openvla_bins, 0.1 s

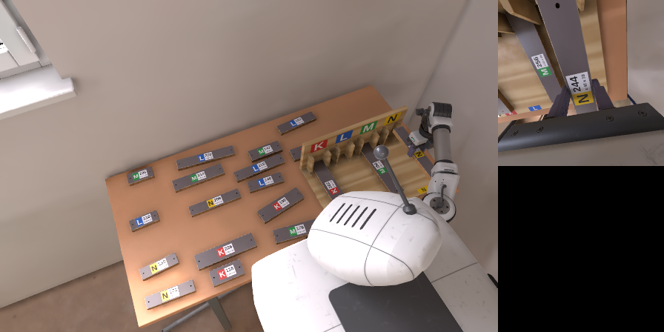R 634 -55 1409, 4 54 84, 93 -32 16, 41. Base. Camera 1322, -5 -54 -84

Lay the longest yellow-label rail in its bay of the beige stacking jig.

129 132 135 128 128 128 73 128 128 128
